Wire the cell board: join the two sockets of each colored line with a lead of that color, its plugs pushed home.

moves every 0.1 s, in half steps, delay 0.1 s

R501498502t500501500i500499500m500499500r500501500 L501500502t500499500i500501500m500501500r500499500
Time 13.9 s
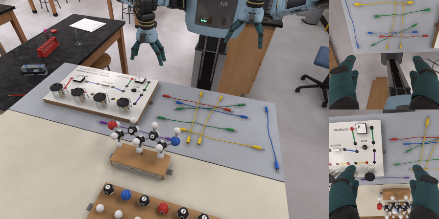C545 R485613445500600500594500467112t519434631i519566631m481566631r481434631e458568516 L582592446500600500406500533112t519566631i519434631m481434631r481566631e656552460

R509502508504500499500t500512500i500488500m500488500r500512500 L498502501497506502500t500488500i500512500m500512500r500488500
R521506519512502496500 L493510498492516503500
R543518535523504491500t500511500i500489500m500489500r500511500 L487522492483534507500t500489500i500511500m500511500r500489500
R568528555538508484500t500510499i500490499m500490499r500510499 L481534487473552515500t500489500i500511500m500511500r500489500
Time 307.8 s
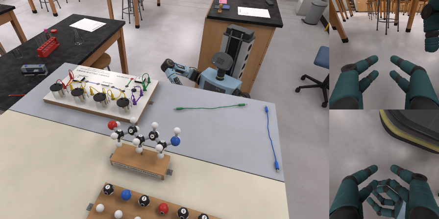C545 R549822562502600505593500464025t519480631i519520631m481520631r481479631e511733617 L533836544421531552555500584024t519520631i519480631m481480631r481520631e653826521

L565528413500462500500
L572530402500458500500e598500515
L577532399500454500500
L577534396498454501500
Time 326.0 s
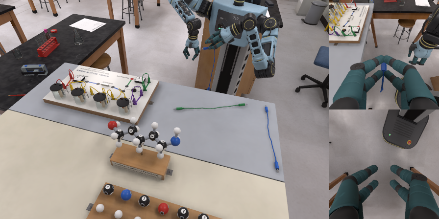C545 R549677562502600505593500464025t519480631i519520631m481520631r481479631e511591618 L564629512426564522528500596000t519505631i519494631m481490631r481507631e645659495

R501442502e499444498 L501442502e499444498
R501442502e499444498 L501440502e499442498
R501442502e499444498 L501440502e500442500
R501442502e500444497 L502442503e500442500
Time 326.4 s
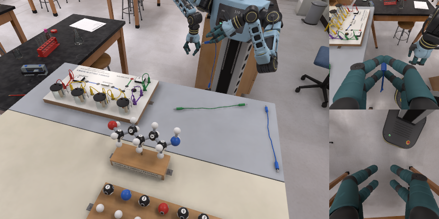C545 R549668562502600505593500464025t519480631i519520631m481520631r481479631e512582618 L564620512426564522528500596000t519505631i519494631m481490631r481507631e645650495

R501444502e500444497 L502444503e500444500
R501442502e499446498 L504444502e500444500
R501442502e499444498 L503442500e498444501
R501442502e499444498 L501442502e498442501
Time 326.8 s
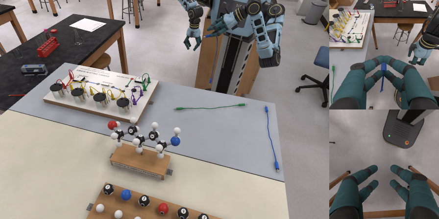C545 R549659562502600505593500464025t519480631i519520631m481520631r481479631e512572618 L564611512426564522528500596000t519505631i519494631m481490631r481507631e645641495

R501442502e500442497 L501442502e500442500
R501442502e500444497 L501442502e500442500
R501442502e500444497 L501442502e500442500
R501448502e499446496 L501446502e501446502
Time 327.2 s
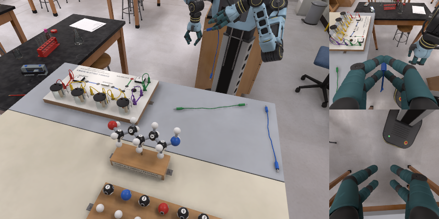C545 R549650562502600505593500464025t519480631i519520631m481520631r481479631e512563618 L564602512426564522528500596000t519505631i519494631m481490631r481507631e645632495

R501454502e500448493 L501454502e505452504
R501464502e500458493 L501464502e505462504
R501474502e499470496 L503474500e504472502
R503484500 L503484500
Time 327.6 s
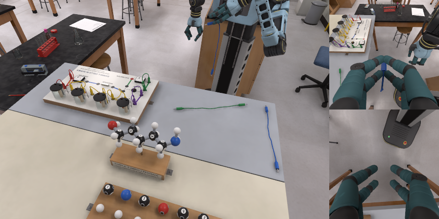C545 R549644562502600505593500464025t519480631i519520631m481520631r481479631e511555618 L564595512426564522528500596000t519505631i519494631m481490631r481507631e646624496

hold
hold
hold
hold
R496478501504510499500 L506498498499502498500
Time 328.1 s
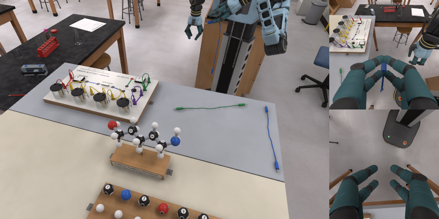C545 R549642562502600505593500464025t519480631i519520631m481520631r481479631e511553617 L564594512426564522528500596000t519505631i519494631m481490631r481507631e646622496

R489456498511522494500 L510498490498506497500e513486488
R477422492519544489500 L516498478498512494500e525476479
R469396488529562481500 L522496469497518492500e528470477
R461394484533576473500 L528496460497522492500e531464475
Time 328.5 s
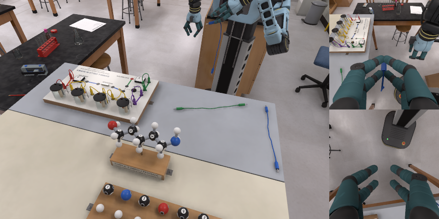C545 R546635561507599511587499451025t519480631i519520631m481520631r481479631e512552619 L566594510429566524532500595000t519505631i519494631m481490631r481507631e648621494

R454408482535586467500e487522512 L531496455496524491500e535460474
R450440482532590462500e473552515 L532496452496524491500e537454473
R444466484529592459500e467566519 L532496452494524489500e535450474
R438484486524592455500e467576532 L530496453494524489500e534448475
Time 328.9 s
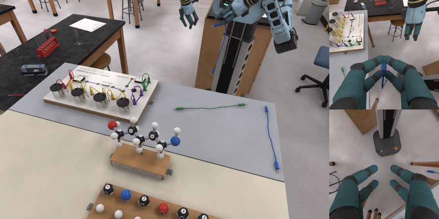C545 R540621558531593519555499417025t519480631i519520631m481520631r481479631e510554622 L570594503436570531544500590000t519505631i519494631m481490631r481507631e653615490

R436492490519592451500e470574544 L533496453494526489500e529448479
R436496490510592450500e477572559 L533496453494526489500e526450481
R435498493503592450500e482572573 L534496452493526490500e523450483
R434498494498592450500 L534496452493524490500e518448484
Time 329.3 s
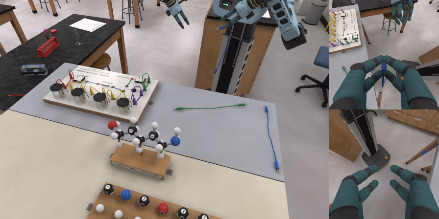C545 R531620556561579504508499400025t519480631i519520631m481520631r481479631e505565628 L575594495445574538556500583000t519505631i519494631m481490631r481507631e659607487

R433498497492592452500 L534496452493524490500e515450487
R436498500486590453500 L534496455493524490500e512452489
R441498501482584459500 L531498457491522492500e508456491
R452498503483570467500 L527498465492518493500e505464494
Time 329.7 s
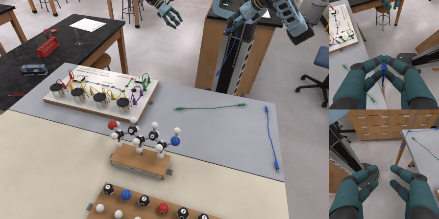C545 R520619554573560466458499409025t519480631i519520631m481520631r481479631e505575643 L580594488454579542567500574000t519505631i519494631m481490631r481507631e662599484

R465500503485552476500 L521498475494514495500e504470495
R480500503 L514498485
R491500502495516494500 L507500492499504498500
hold
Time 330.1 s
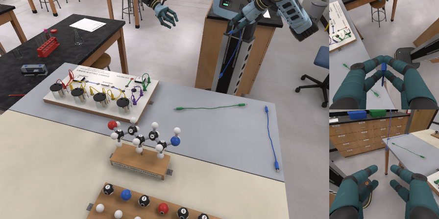C545 R514619554567548443435500424025t519480631i519520631m481520631r481479631e507580655 L583593484460581542572500569000t519505631i519494631m481490631r481507631e663594484

L503500500
hold
hold
hold
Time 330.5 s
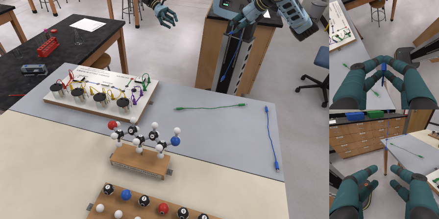C545 R514619554566547441434500425025t519480631i519520631m481520631r481479631e508581656 L583594483460581543572500569000t519505631i519494631m481490631r481507631e663594483

hold
R504498502 L504498502
hold
hold
